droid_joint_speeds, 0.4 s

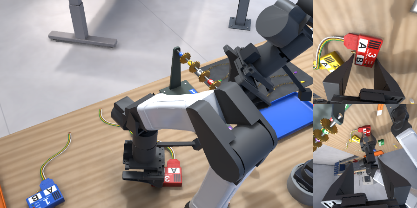R joints 79 18 59 63 106 15, 177 134 257, 38 56 -74, -84 54 -3, 68. L joints -3 -10 136 49 91 49, 257 283 18, 6 3 -100, -79 61 -3, 58. Camera -134 586 757, 57 -43 -70, -61 -79 -1

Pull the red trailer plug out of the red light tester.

[0.00, 0.00, -0.01, 0.01, 0.00, 0.00, 0.09, 0.01, 0.00, -0.01, 0.02, 0.00, 0.00, 0.15]
